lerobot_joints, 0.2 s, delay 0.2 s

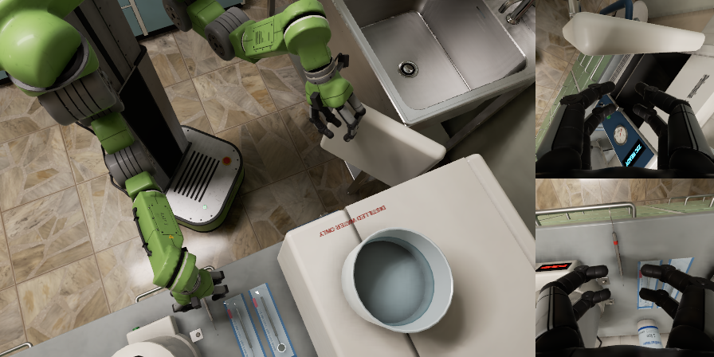R joints 38 -26 75 65 134 128 54, 411 -463 88, 16 -14 -98, 74 67 3, 40, tips 19 -28 131, 18 28 131, -18 28 131, -18 -28 131. L joints -24 5 85 50 125 137 -38, 580 -16 348, 52 -18 -84, 84 -11 54, 27, tips 18 21 147, 18 -21 147, -18 -21 147, -18 21 146. Torso joints 771. Camera 553 -421 1093, -10 30 -95, 93 38 2
{"right_j1.pos": 38.4, "right_j2.pos": -25.9, "right_j3.pos": 74.9, "right_j4.pos": 65.3, "right_j5.pos": 133.7, "right_j6.pos": 128.1, "right_j7.pos": 53.6, "right_grip.pos": 32, "right_thumb_x.pos": 18.5, "right_thumb_y.pos": -27.8, "right_thumb_z.pos": 130.5, "right_index_x.pos": 18.4, "right_index_y.pos": 28.0, "right_index_z.pos": 130.6, "right_middle_x.pos": -18.4, "right_middle_y.pos": 27.7, "right_middle_z.pos": 130.6, "right_ring_x.pos": -18.4, "right_ring_y.pos": -27.9, "right_ring_z.pos": 131.0, "left_j1.pos": -24.1, "left_j2.pos": 5.2, "left_j3.pos": 85.0, "left_j4.pos": 50.5, "left_j5.pos": 125.5, "left_j6.pos": 137.2, "left_j7.pos": -38.5, "left_grip.pos": 21, "left_thumb_x.pos": 18.4, "left_thumb_y.pos": 21.4, "left_thumb_z.pos": 146.7, "left_index_x.pos": 18.4, "left_index_y.pos": -21.3, "left_index_z.pos": 147.1, "left_middle_x.pos": -18.4, "left_middle_y.pos": -21.0, "left_middle_z.pos": 146.7, "left_ring_x.pos": -18.4, "left_ring_y.pos": 21.1, "left_ring_z.pos": 146.4, "t1.pos": 771.0}

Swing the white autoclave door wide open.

{"right_j1.pos": 38.4, "right_j2.pos": -25.9, "right_j3.pos": 74.8, "right_j4.pos": 65.3, "right_j5.pos": 133.7, "right_j6.pos": 128.0, "right_j7.pos": 53.6, "right_grip.pos": 32, "right_thumb_x.pos": 18.5, "right_thumb_y.pos": -27.7, "right_thumb_z.pos": 130.5, "right_index_x.pos": 18.4, "right_index_y.pos": 27.7, "right_index_z.pos": 130.5, "right_middle_x.pos": -18.4, "right_middle_y.pos": 27.2, "right_middle_z.pos": 130.5, "right_ring_x.pos": -18.4, "right_ring_y.pos": -27.4, "right_ring_z.pos": 130.9, "left_j1.pos": -22.7, "left_j2.pos": -1.8, "left_j3.pos": 81.3, "left_j4.pos": 58.2, "left_j5.pos": 129.0, "left_j6.pos": 130.7, "left_j7.pos": -36.9, "left_grip.pos": 21, "left_thumb_x.pos": 18.4, "left_thumb_y.pos": 21.4, "left_thumb_z.pos": 146.7, "left_index_x.pos": 18.4, "left_index_y.pos": -21.3, "left_index_z.pos": 147.1, "left_middle_x.pos": -18.4, "left_middle_y.pos": -20.9, "left_middle_z.pos": 146.7, "left_ring_x.pos": -18.4, "left_ring_y.pos": 21.1, "left_ring_z.pos": 146.5, "t1.pos": 771.0}
